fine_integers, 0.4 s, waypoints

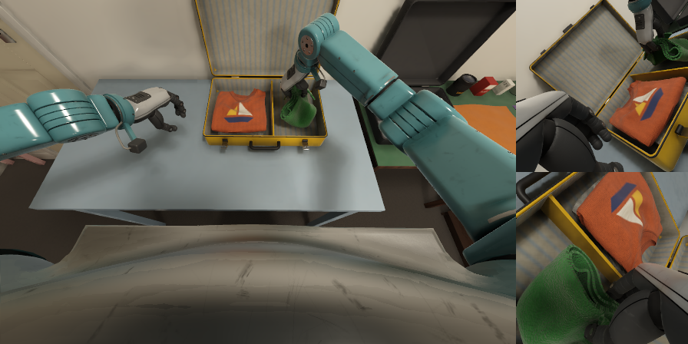R 628 -144 108, 25 -52 -82, 24 85 -47, 8, tips 16 37 124, 21 60 124, 4 60 125. L 451 228 178, 24 -10 -97, -89 38 -26, 28, tips 15 -25 124, 21 -68 125, 4 -69 125. Base. Head 1 66. Camera 129 0 554, 41 0 -91, 1 -100 0
62750,-14375,10758,2447,27213,-7482,850,1632,3664,12362,2081,6026,12430,378,6001,12470,45116,22799,17761,-16424,24837,-3240,2829,1518,-2505,12415,2115,-6790,12513,373,-6879,12541,0,0,0,90,11533

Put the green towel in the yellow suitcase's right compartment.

62897,-10097,9201,2352,27020,-8086,0,1588,4650,12013,2041,5601,12342,408,5785,12355,45111,22777,17737,-16424,24839,-3246,2824,1512,-2465,12432,2117,-6784,12515,371,-6876,12545,-5,18,1,92,11532
